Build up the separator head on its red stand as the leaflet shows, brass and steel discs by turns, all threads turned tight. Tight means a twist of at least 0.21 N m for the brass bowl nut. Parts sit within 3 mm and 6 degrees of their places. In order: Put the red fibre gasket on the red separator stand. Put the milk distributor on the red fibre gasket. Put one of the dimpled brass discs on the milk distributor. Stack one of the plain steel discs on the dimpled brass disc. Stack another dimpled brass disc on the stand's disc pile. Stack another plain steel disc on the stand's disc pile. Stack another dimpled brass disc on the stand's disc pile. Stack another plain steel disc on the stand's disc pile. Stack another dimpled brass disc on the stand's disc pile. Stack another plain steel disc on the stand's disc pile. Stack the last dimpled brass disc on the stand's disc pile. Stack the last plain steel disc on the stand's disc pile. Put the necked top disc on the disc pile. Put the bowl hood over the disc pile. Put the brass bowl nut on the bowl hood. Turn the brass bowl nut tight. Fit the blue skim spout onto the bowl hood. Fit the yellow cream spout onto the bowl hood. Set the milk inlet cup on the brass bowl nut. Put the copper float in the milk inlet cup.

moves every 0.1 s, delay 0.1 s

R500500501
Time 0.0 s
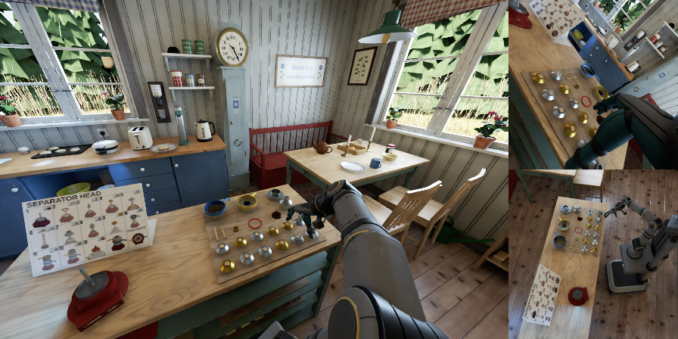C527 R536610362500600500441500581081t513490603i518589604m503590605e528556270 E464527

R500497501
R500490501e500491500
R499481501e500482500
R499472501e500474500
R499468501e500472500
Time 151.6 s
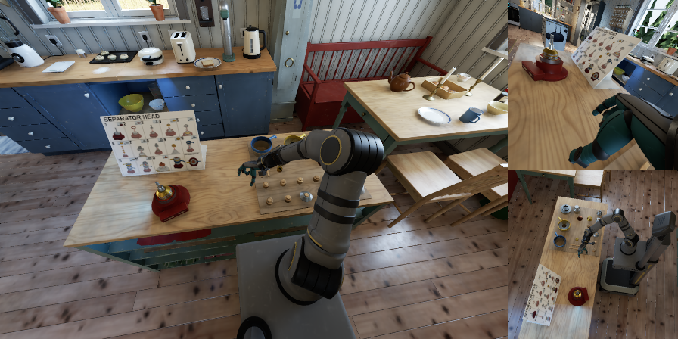C552 R493655358471591470426498567045t513500604i513578605m505536562e547558306 E492552

R572508498
R572507497499501500500
R571508495
R571508494499501500500e519505496
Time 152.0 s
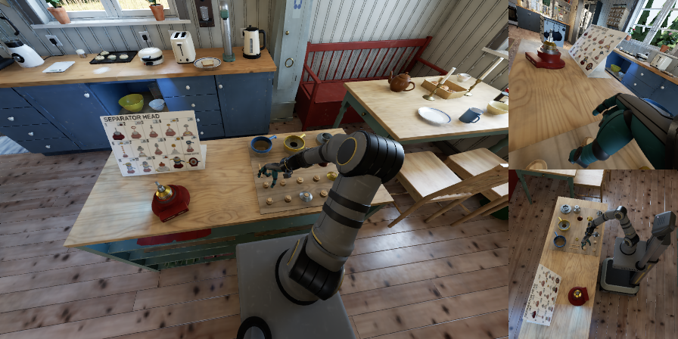C552 R514657358470591470427498568045t513500604i513578605m505536562e555558304 E492552

R571508492
R571508491500502500500
R571508490
R571508489
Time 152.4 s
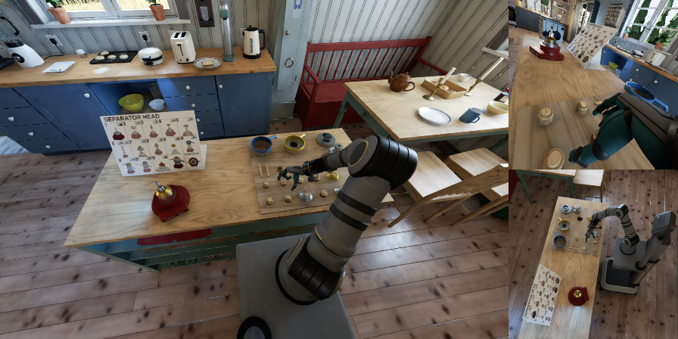C552 R539660355469590471428498569045t513500604i513578605m505536562e562560303 E492552

R567508488500501499500
R559507488
R544506490
R526504494
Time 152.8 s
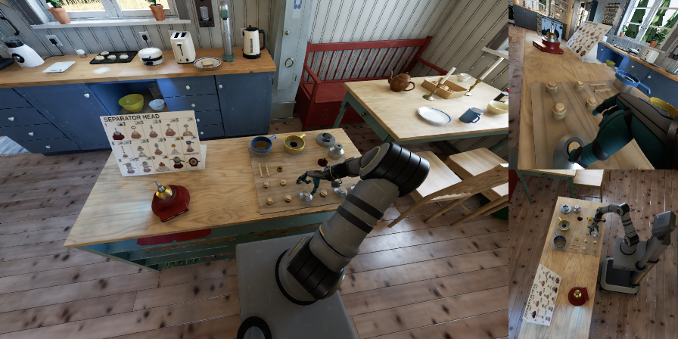C552 R560662352469591471429498570045t513500604i513578605m505536562e569564302 E492552

hold
hold
hold
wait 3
R498500501
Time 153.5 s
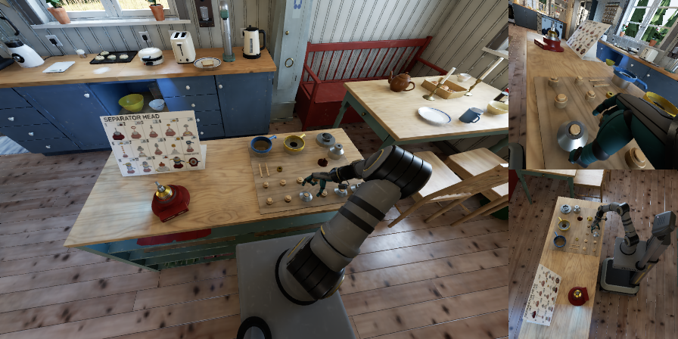C552 R565663350470591471429499570045t513500604i513578605m505536562e572566301 E492552

hold
hold
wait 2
R496504495
R492509492
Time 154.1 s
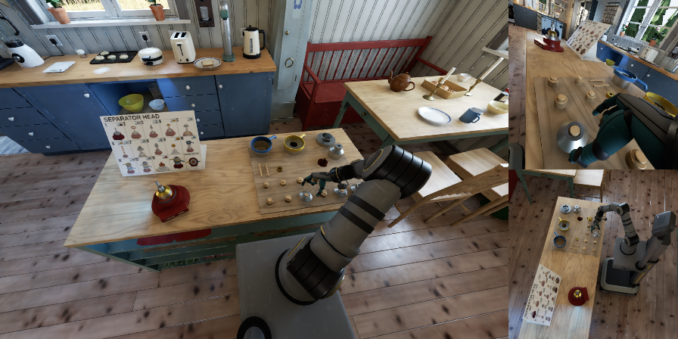C552 R565663351470591471429499570045t513500604i513578605m505536562e572566301 E492552

R490514490
R491516492
R494518495
R497519497499501500500
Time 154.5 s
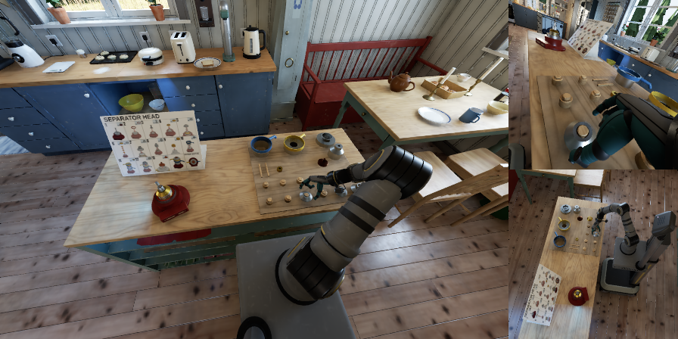C552 R562667348470591471429498570045t513500604i513578605m505536562e572566301 E492552

R499514499
hold
R500502500500500500500
hold
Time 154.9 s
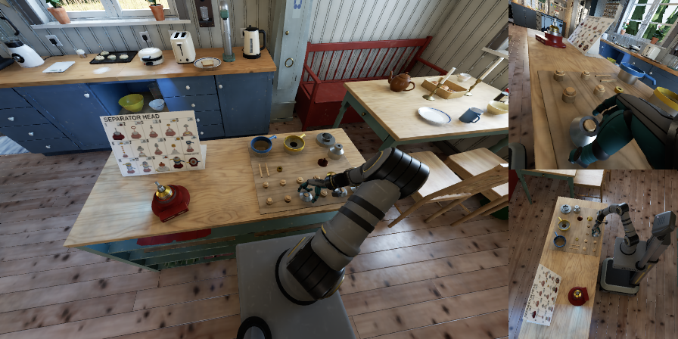C552 R561672347469590471429499571045t513500604i513578605m505536562e573569303 E492552

hold
Rt500504500i500496500
Rt500506500i500494500
Rt500506500i500494500
Rt500505500i500494500
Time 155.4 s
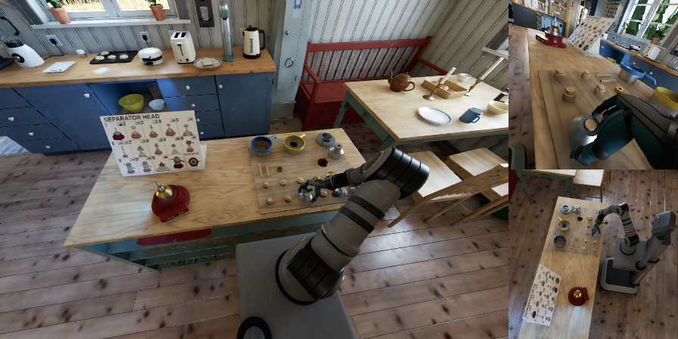C552 R561672347469591471429499571038t513504604i513573605m505536562e574569303 E492552

Rt500505500i500494500
Rt500501500i500498500
Rt500502500i500497500m500500499
Rm500500498
Rt500504500
Rm500500498
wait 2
R500491501
R499483501
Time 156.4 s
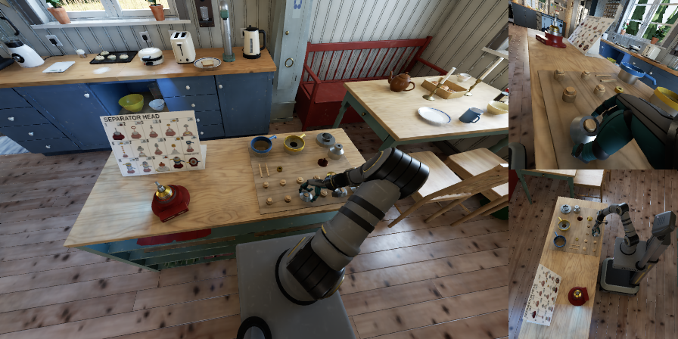C552 R561672347469591471429499571035t513506604i513571605m505537559e574569303 E492552

R494478502
R486478503
R470479507501499501500
R455478511
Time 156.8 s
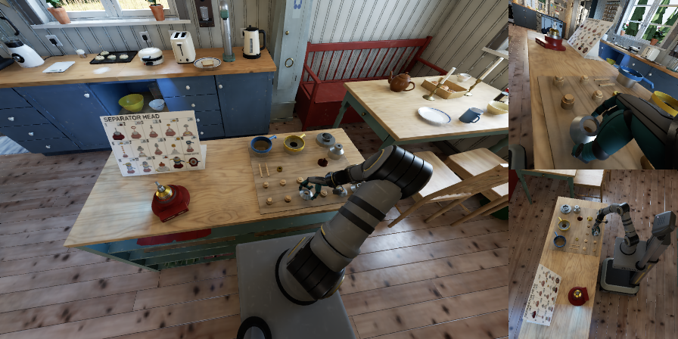C552 R560666348469591471429499571035t513506604i513571605m505537559e571565301 E492552

R442478513501498502500
R435478513
R431479512501498502500
R430479511
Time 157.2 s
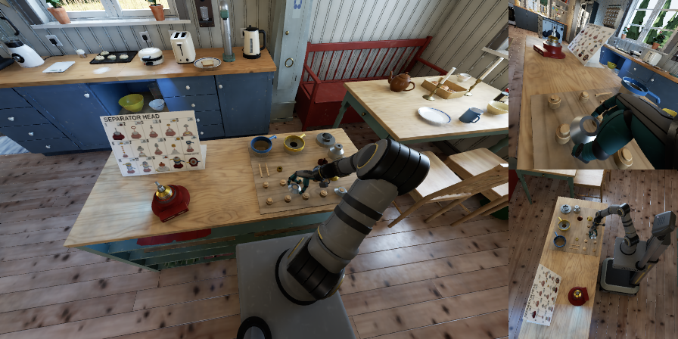C552 R544659351469590471428497570035t513506604i513571605m505537559e564560300 E492552

R429480510502499502500
R429480509
R428481507501499502500
R428481506501498502500
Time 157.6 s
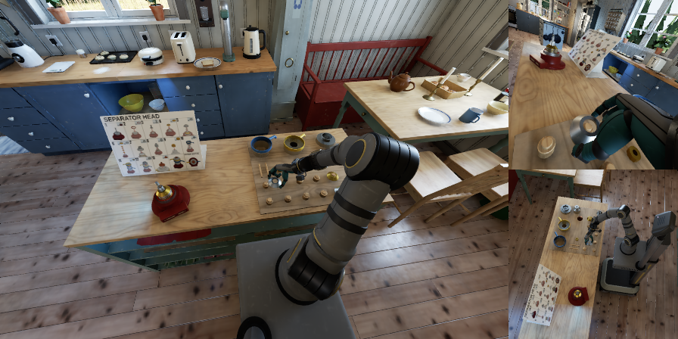C552 R521653354468590472427495569035t513506604i513571605m505537559e556555299 E492552

R427482504
R428482503502499502500
R428483501502499502500
R428483500502499502500
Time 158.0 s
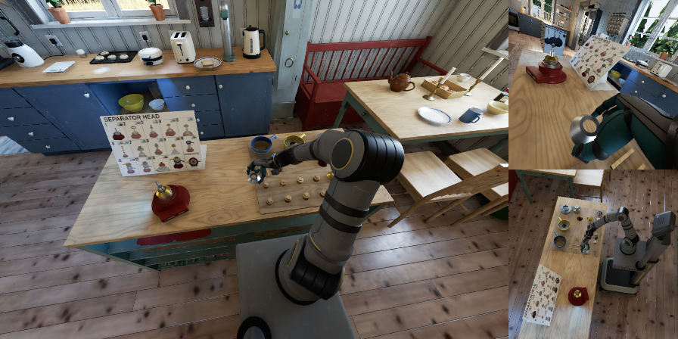C552 R500648356467590472426494567035t513506604i513571605m505537559e548553299 E492552

R428484498
R428484497502499502500
R427485495
R428485494502499502500
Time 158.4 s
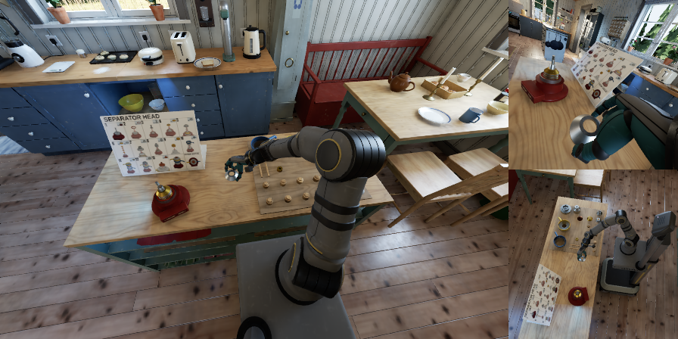C552 R474642355466590473426492566035t513506604i513571605m505537559e541553301 E492552

R427485492501498502500
R428486490
R428487489502498502500
R428488487
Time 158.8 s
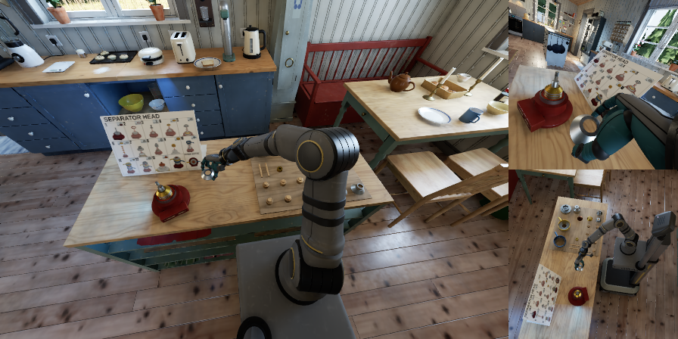C552 R450637353465590474424490565035t513506604i513571605m505537559e532555304 E492552

R428489486502499502500
R428490484
R430492483502499502500
R433495483
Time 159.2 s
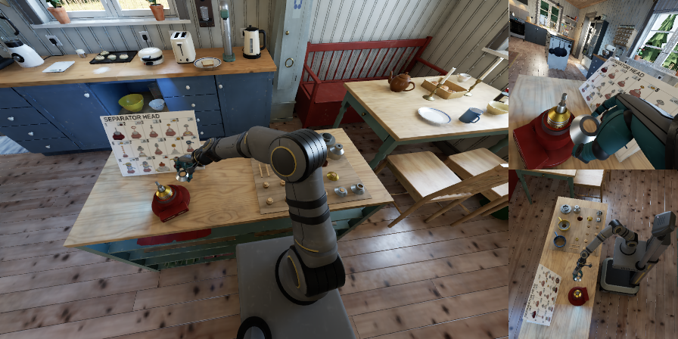C552 R427634348464590474424488563035t513506604i513571605m505537559e520558305 E492552

R444501485502499502500
R457506488
R474515493
R488522497
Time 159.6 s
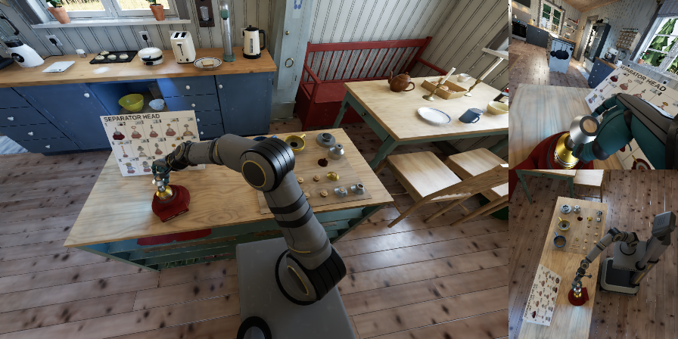C552 R407634343463590475423486562035t513506604i513571605m505537559e507563303 E492552

R496529500
R500532501
R501525501
hold
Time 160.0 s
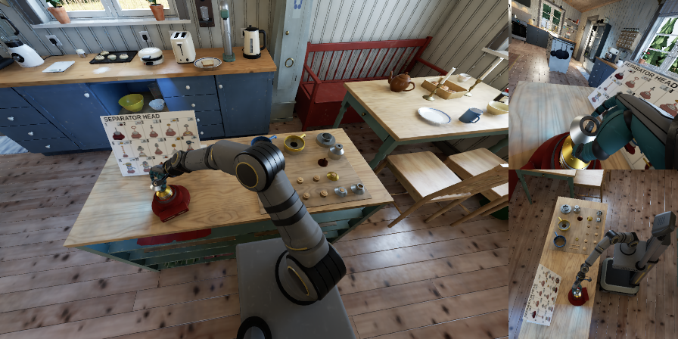C552 R404642342463590475423485562035t513506604i513571605m505537559e504568307 E492552

hold
hold
hold
hold
hold
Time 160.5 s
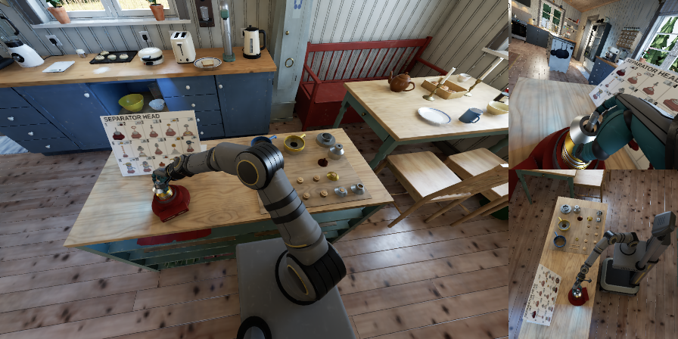C552 R404646342463589476423485562035t513506604i513571605m505537559e504570309 E492552

hold
hold
R503499500
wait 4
R500501500
R500503500
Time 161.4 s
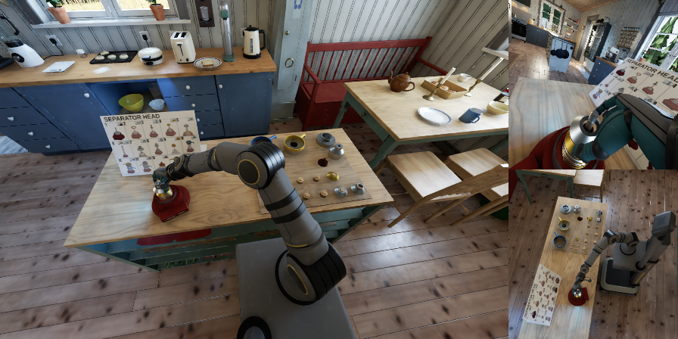C552 R404646342463589476423485562035t513506604i513571605m505537559e505570309 E492552

R500505500
R501504500
R501503501
R500502501
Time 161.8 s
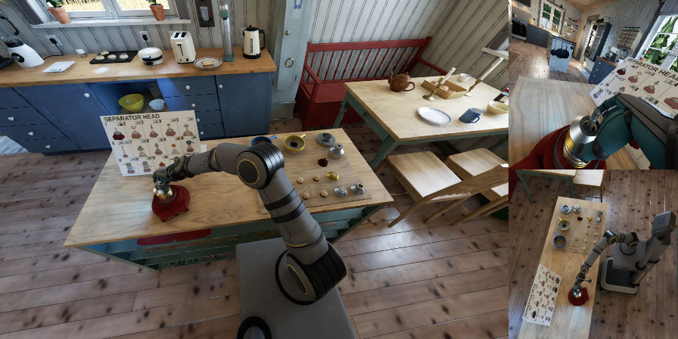C552 R404647342463589476423485562035t513506604i513571605m505537559e505571310 E492552

hold
R500503501500500499500
R501507501498500497500
R501510500495500494500
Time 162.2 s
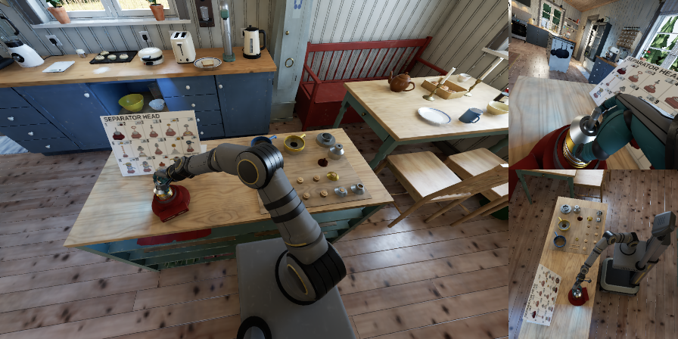C552 R404648342463590476423485562035t513506604i513571605m505537559e504571310 E492552

R501511500493500492500
R501509500493500491500
R501506501495500493500e482504487
hold
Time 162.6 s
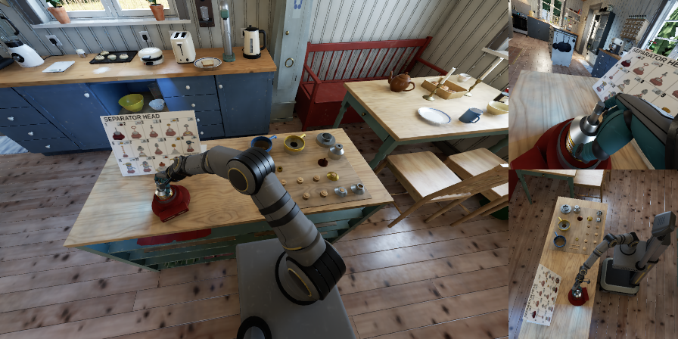C552 R404651342470590470422495563035t513506604i513571605m505537559e499573306 E492552

hold
hold
hold
Rt499502500
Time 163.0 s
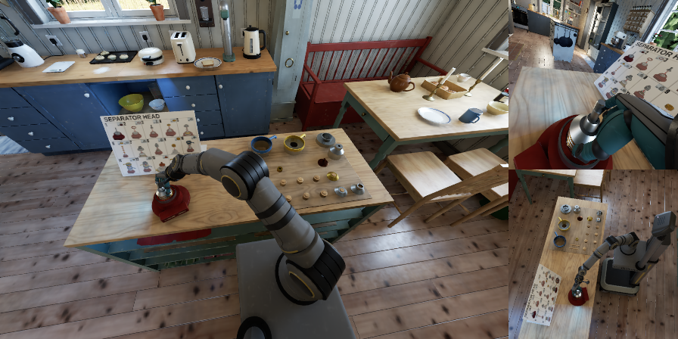C552 R404652342473591468422499563036t513506604i513571605m505537559e496573304 E492552

Rt500501500i500499500
Rt500499500i500501500
Rt500499500i500502500
Rt500498500i500502500
Rt500497500i500503500
Rt500495500i500506500m500500501
Ri500505500m500500502
Rt500498500m500500502
Rm500500502
hold
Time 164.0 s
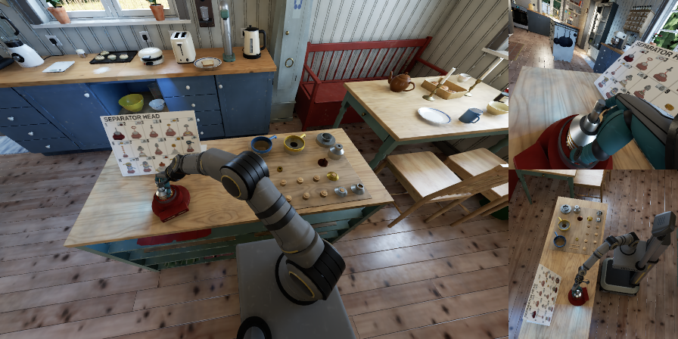C552 R404652342473591468422499563044t513500604i513578605m505536562e496573304 E492552

hold
R501498500
R501492500
R503485500
R512483502500501500500
R523484504500503500500
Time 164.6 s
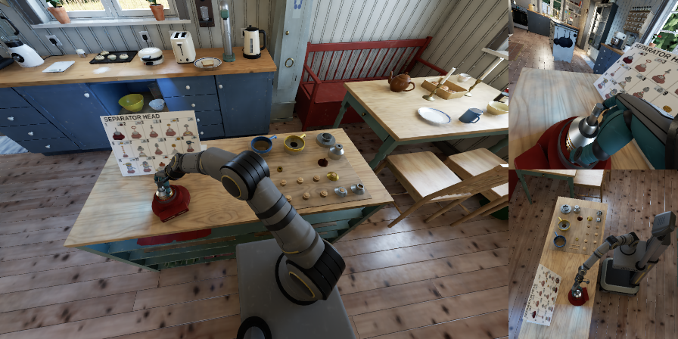C552 R404650342473591468422499563044t513500604i513578605m505536562e496572304 E492552

R541488507500505500500
R555491509500506500500
R567495511500507500500
R572498512500507500500
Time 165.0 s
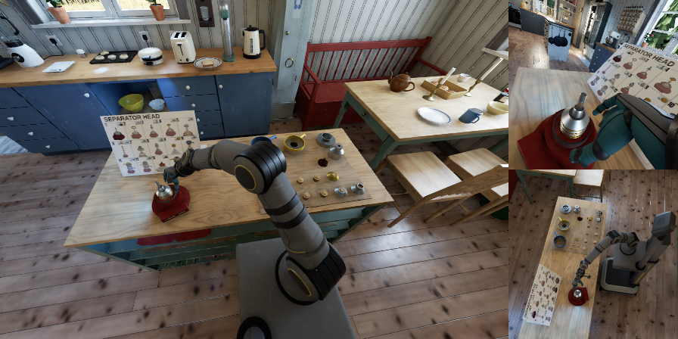C552 R417646344471591470426498567044t513500604i513578605m505536562e504565303 E492552

R574501512499507500500
R575502512499507500500e549482499
R576503512499507500500
R575504512500507500500
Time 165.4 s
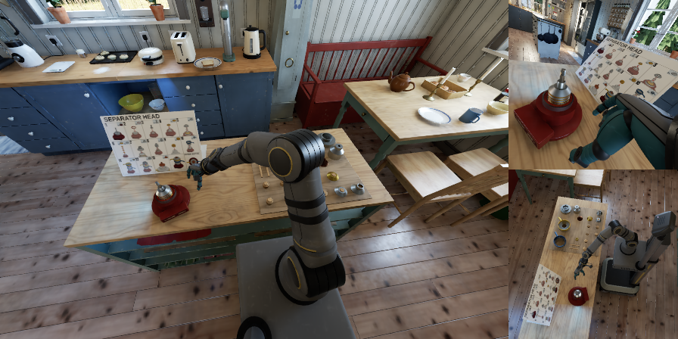C552 R440646348468591472432498573044t513500604i513578605m505536562e521558305 E492552

R575505512500507499500
R575505512500507499500
R575505512499507500500
R575506512499508500500
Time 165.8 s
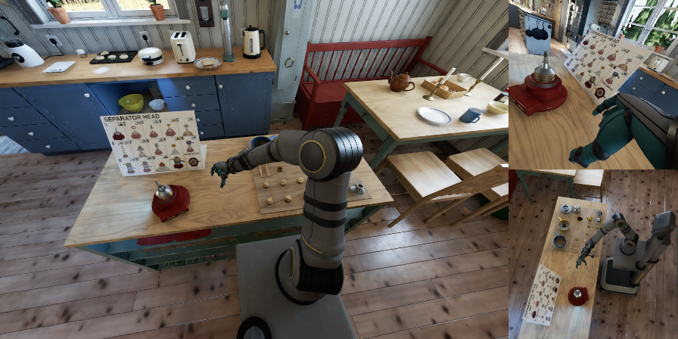C552 R461647352467591475437498578044t513500604i513578605m505536562e535554303 E492552

R574506512499508500500
R574507512500508500500
R574507511500507500500
R574507511500507500500
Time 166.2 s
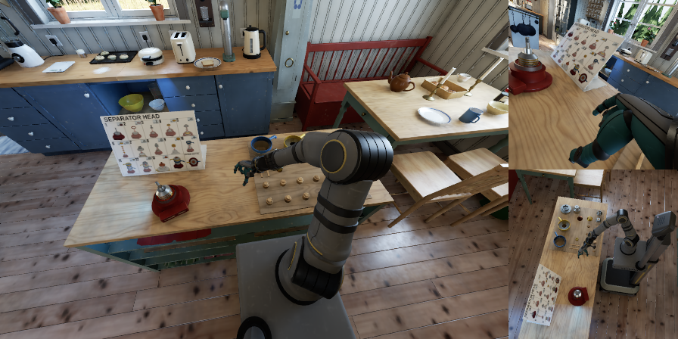C552 R488649357464591478445498583044t513500604i513578605m505536562e544552299 E492552

R574507512500507500500
R573507512499507499500
R573507512499508499500
R573508512499508499500
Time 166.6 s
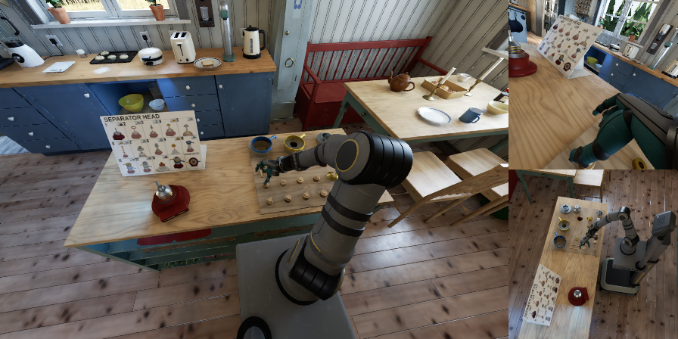C552 R511652361462591481452498588044t513500604i513578605m505536562e550552297 E492552

R574508512500508500500
R574508512500508500500
R574508512500507500500
R573508512500507500500
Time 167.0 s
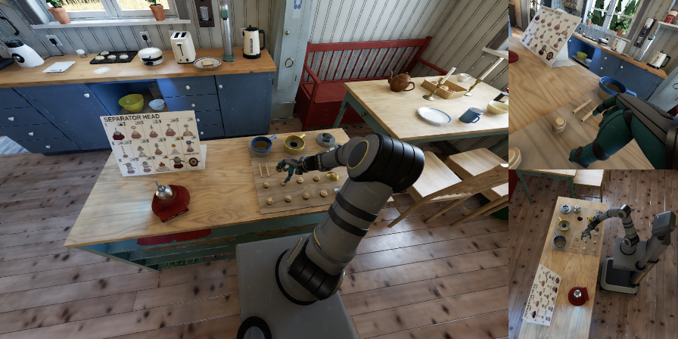C552 R535654365461591484460499592044t513500604i513578605m505536562e557555298 E492552

R573508512500507500500
R573508512500508499500
R573508512500508499500
R573509512500508499500
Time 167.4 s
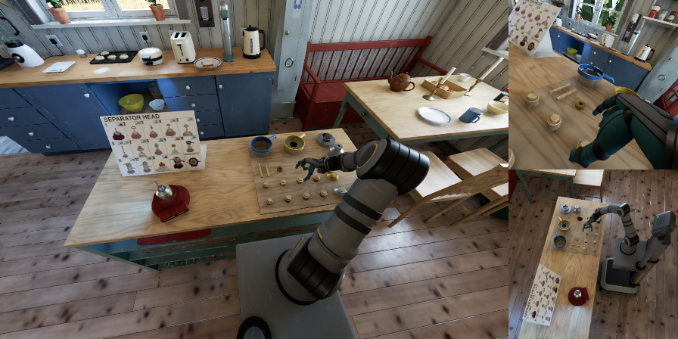C552 R558657369459590487467499594044t513500604i513578605m505536562e565560300 E492552

R573509512500508500500
R573509512500508500500
R573509511500508500500
R571509511500508499500
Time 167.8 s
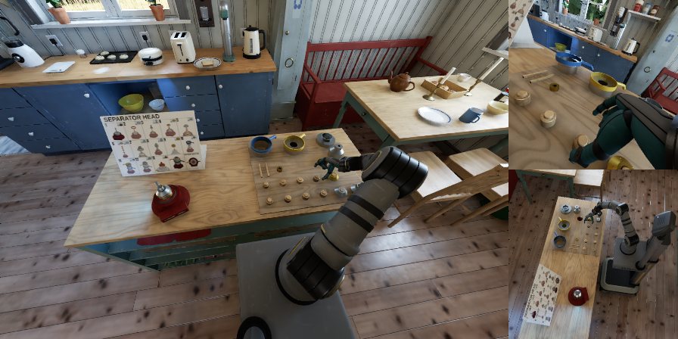C552 R582660373458590491475499597044t513500604i513578605m505536562e573569303 E492552

R565508510500507499500
R555507509501506499500
R536504506501504500500
R519502503
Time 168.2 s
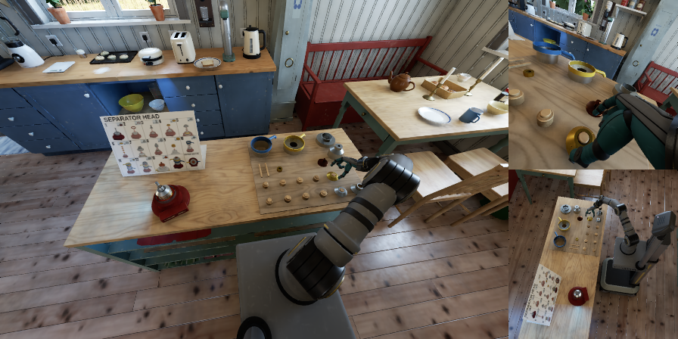C552 R603662376458591493483499598044t513500604i513578605m505536562e581582306 E492552

hold
R501500501
hold
hold
R493505500
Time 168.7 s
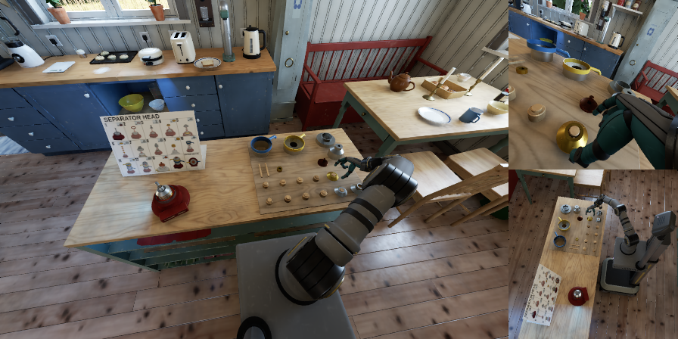C552 R606663377458590495484498599044t513500604i513578605m505536562e583586306 E492552

R488510499
R486515498
R488518498500500499500
R493520499
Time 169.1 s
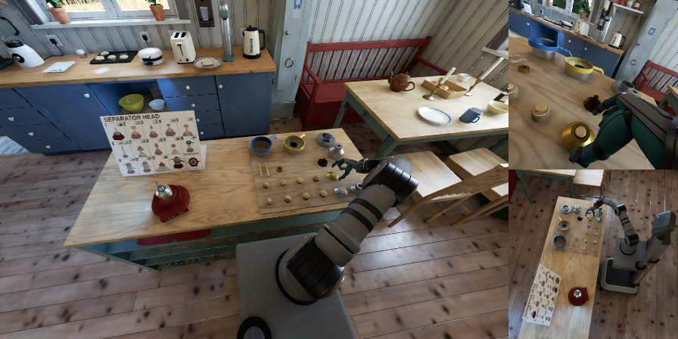C552 R602666377458590495484498599044t513500604i513578605m505536562e582585306 E492552

R496520500
R498515500
hold
hold
